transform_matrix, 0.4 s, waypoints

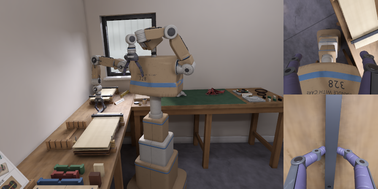R 54 -586 28, -1 0 -100, -27 96 0, 19, tips 0 -17 146, 0 18 146. L 279 -52 465, 0 0 -100, 0 -100 0, 126, tips 0 75 146, 0 -74 147. Base. Camera 1358 563 688, -85 -44 -29, -44 89 -5
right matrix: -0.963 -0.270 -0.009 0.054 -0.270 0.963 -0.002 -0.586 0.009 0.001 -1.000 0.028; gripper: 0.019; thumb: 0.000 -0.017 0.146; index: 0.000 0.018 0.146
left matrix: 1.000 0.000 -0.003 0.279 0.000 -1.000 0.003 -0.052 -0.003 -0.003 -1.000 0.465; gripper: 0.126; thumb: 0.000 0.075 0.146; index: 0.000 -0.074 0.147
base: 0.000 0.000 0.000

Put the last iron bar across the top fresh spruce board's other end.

right matrix: -0.963 -0.270 -0.009 0.054 -0.270 0.963 -0.002 -0.585 0.009 0.001 -1.000 0.068; gripper: 0.005; thumb: 0.000 0.009 0.132; index: 0.000 -0.020 0.123
left matrix: 1.000 0.000 -0.003 0.279 0.000 -1.000 0.001 -0.050 -0.003 -0.001 -1.000 0.465
